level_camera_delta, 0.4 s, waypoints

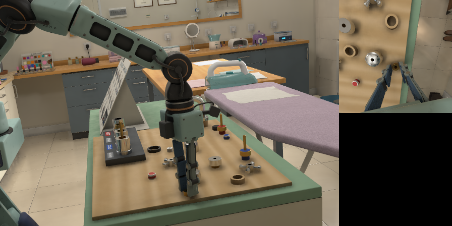R 3 400 891, 0 100 0, 50 0 -87, 27. Base. Camera 436, -2 24 97, 99 10 0

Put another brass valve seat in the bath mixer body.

R500500500500500500486 B500500500
